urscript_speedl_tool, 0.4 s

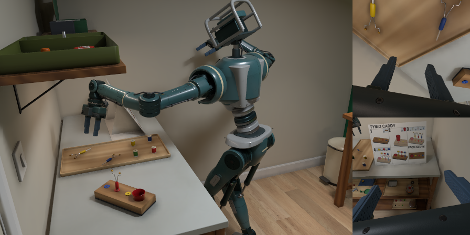R 158 301 1969, -86 42 -30, -39 -16 91, 110. L -409 534 1244, -19 94 -29, 83 0 -55, 51. Base. Camera 1536, -1 36 93, 100 4 0

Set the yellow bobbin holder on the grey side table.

speedl(in_tool([0.000, 0.000, 0.000, 0.00, 0.00, 0.00]), a=5) # right
rq_move(0) # right
speedl(in_tool([0.098, -0.195, 0.061, 0.06, 0.39, 0.20]), a=5) # left
rq_move(137) # left
set_base([0.000, 0.000, 0.000])
